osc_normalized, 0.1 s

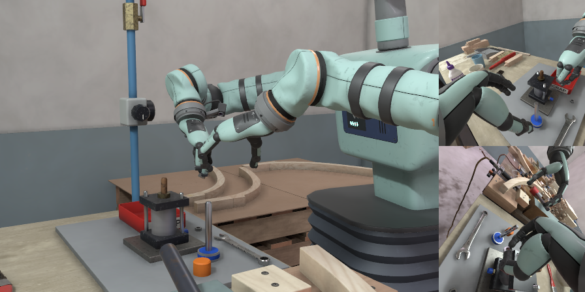R 453 -33 142, 0 1 -100, 9 100 1, 4, tips 15 26 90, 15 47 92, 6 37 53. L 448 130 200, -11 -56 -82, -98 20 0, 60, tips 12 -3 105, 20 -75 105, 6 -76 105. Base. Camera 705 865 346, -30 -94 -15, -95 31 0

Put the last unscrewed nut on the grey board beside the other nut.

[-0.028, -0.029, -0.009, 0.003, 0.010, -0.109, 1.00, 0.000, 0.000, 0.000, 0.000, 0.000, 0.000, 0.000, 0.000, 0.000, 0.000, 0.000, 0.000, 0.000, 0.000, 0.000, -0.50, 0.000, 0.000, 0.000, 0.000, 0.000, 0.000, 0.000, 0.000, 0.000, 0.000, 0.000, 0.000]
